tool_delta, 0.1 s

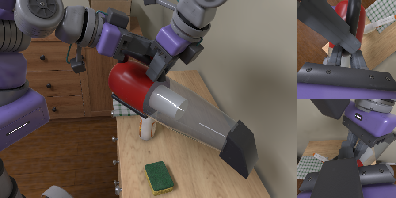R 23 233 474, 87 39 31, 34 0 -94, 0. L 39 282 465, -33 91 27, 65 0 76, 25. Camera 676, 4 61 79, 100 -6 0

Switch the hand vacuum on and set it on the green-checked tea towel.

R501499497500499500500 L502500495500499500476
